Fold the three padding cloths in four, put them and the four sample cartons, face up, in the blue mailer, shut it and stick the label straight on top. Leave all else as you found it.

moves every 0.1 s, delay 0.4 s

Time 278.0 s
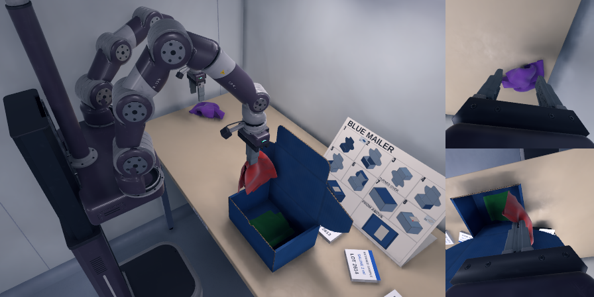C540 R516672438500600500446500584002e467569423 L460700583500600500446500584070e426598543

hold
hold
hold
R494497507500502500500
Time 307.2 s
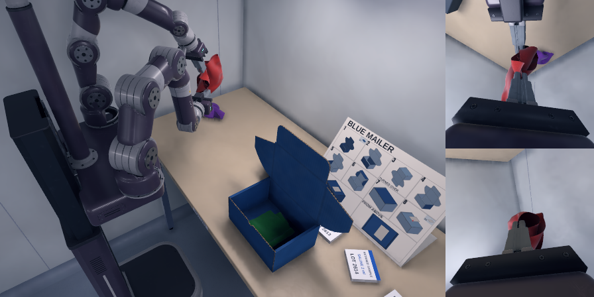C540 R476670542526505596403500526002e454602468 L472645542527590535412508547002e399563499

R500502496
R500503495
R499504495
R500503496
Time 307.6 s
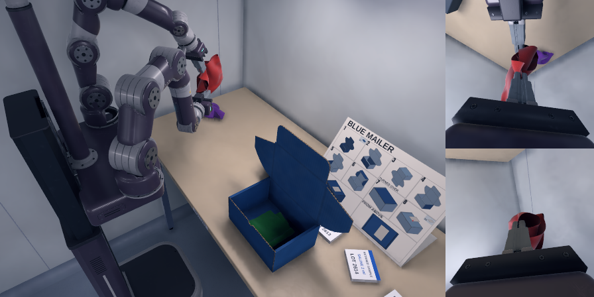C540 R476671542526505596403500526002e454602468 L472645542527590535412508547002e399563499

R500503496
R500504495
R499504495
R499504495
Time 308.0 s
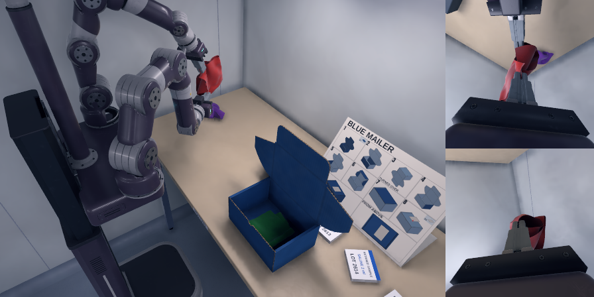C540 R476673540526505596403500526002e455604468 L472645542527590535412508547002e399563499

R499504495
R500504495
R500504495
R500505495
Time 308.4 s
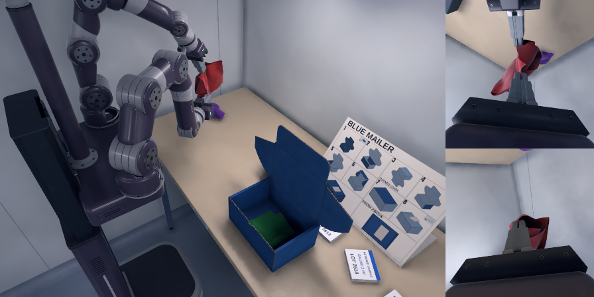C540 R477674539526505596403500526002e456605469 L472645542527590535412508547002e399563499

R500505495
R500505495
R500505496
R500502497
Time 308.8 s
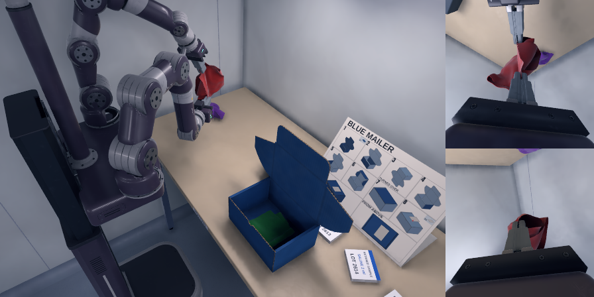C540 R477676537526504597403501526002e456607469 L472646542527590535412508547002e399563499

hold
hold
hold
hold
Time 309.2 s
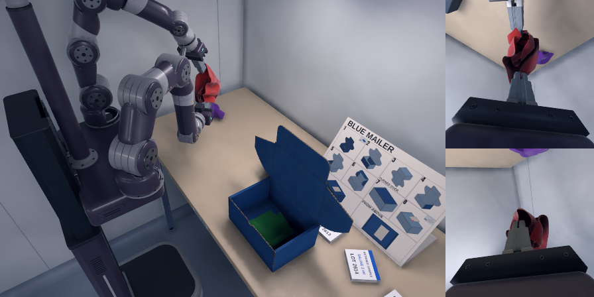C540 R477679536526505596403500526002e457608469 L472645542527590535412508547002e399563499

hold
hold
hold
hold
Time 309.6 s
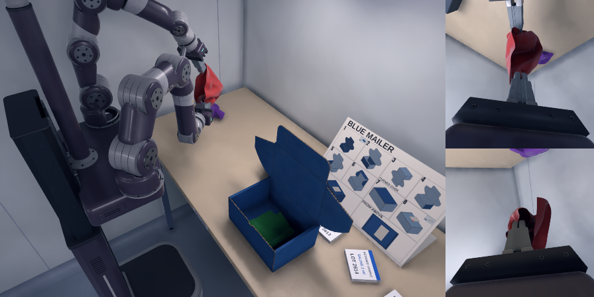C540 R477678536526505596403500526002e457608469 L472645542527590535412508547002e399563499

hold
hold
hold
L499499499500500500490
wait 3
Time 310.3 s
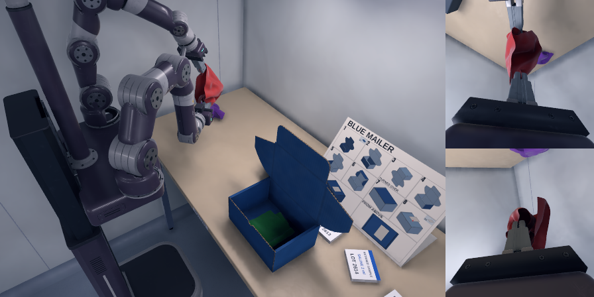C540 R477678536526505596403500526002e457608469 L472645542527590535412508547002e399563499

hold
R499499499500500500528
hold
hold
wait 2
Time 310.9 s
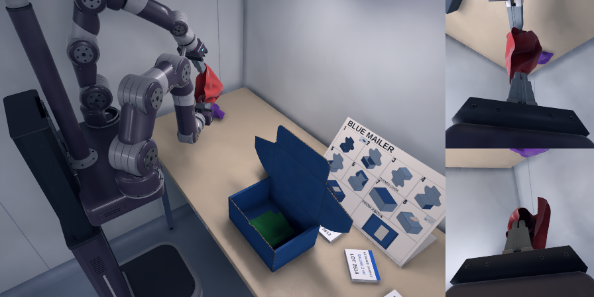C540 R477678536526505596403500526002e457608469 L472645542527590535412508547002e399563499

hold
hold
hold
R500499498
